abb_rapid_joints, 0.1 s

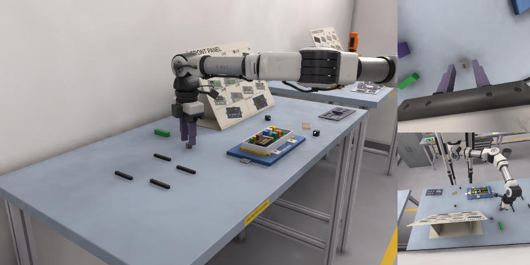R joints -66 97 98 67 80 86 -69, 775 343 30, -1 -2 -100, -94 35 0, 36. Torso joints 609. Base. Camera 132 1143 416, 57 -75 -34, -80 -60 0
MoveAbsJ [-66.0,96.6,97.9,67.0,79.8,85.8,-69.4], vmax, fine, tool0;
g_MoveTo 35.7;
Set_torso [609.5];
Set_base [0.0,0.0,0.0];

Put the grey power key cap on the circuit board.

MoveAbsJ [-66.1,96.1,98.2,67.4,80.2,85.3,-69.6], vmax, fine, tool0;
